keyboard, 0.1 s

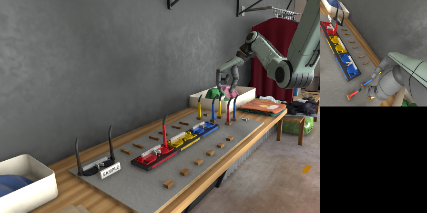R 316 239 1162, -2 100 1, -97 -2 23, 14, tips 19 33 148, 20 80 151, 8 52 90, -13 49 79. Base. Camera 436, -1 26 97, 100 5 0

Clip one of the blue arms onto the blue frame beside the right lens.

> d15 r8 w6 e7 j1
